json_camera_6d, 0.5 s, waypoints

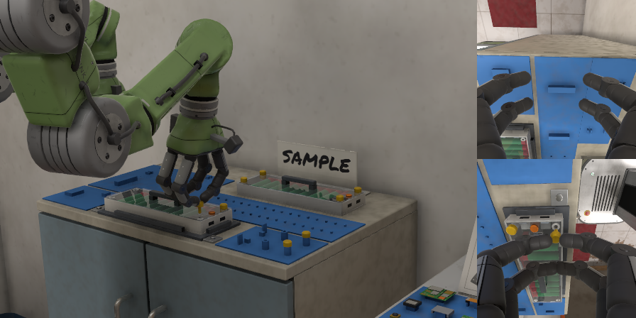R -77 68 1270, -10 93 35, -64 21 -74, 7, tips 18 -12 131, 18 11 131, -18 6 129, -18 -6 129. L -264 -19 1586, 4 97 24, 65 -21 73, 59, tips 18 38 139, 18 -38 138, -18 -38 139, -18 37 138. Base. Camera 427, -4 -97 -24
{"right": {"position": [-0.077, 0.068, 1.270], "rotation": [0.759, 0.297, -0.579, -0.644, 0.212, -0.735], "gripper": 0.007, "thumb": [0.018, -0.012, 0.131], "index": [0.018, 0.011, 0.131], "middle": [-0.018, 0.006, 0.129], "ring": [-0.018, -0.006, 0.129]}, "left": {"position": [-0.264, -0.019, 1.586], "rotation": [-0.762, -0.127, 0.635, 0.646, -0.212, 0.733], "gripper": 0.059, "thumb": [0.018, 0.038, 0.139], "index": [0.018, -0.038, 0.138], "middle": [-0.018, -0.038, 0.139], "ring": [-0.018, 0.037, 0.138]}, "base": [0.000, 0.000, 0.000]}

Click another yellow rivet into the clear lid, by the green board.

{"right": {"position": [-0.076, 0.077, 1.273], "rotation": [0.759, 0.298, -0.579, -0.644, 0.212, -0.735], "gripper": 0.000, "thumb": [0.018, -0.001, 0.125], "index": [0.018, -0.005, 0.120], "middle": [-0.018, -0.006, 0.122], "ring": [-0.018, 0.006, 0.122]}, "left": {"position": [-0.264, -0.019, 1.587], "rotation": [-0.762, -0.128, 0.635, 0.646, -0.212, 0.733], "gripper": 0.060, "thumb": [0.018, 0.037, 0.138], "index": [0.018, -0.037, 0.138], "middle": [-0.018, -0.037, 0.138], "ring": [-0.018, 0.037, 0.139]}, "base": [0.000, 0.000, 0.000]}
